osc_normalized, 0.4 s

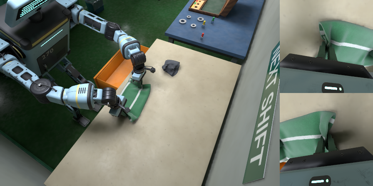R 708 -108 841, 19 19 -96, 13 -98 -17, 11. L 686 108 839, 10 -16 -98, 12 -98 17, 9. Base. Camera 1056 -452 1730, -32 47 -82, 86 50 -5

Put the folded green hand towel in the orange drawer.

[-0.046, 0.051, 0.233, -0.115, 0.037, -0.005, 0.89, -0.042, 0.040, 0.241, 0.110, 0.053, 0.001, 0.91, 0.000, 0.000, 0.000]
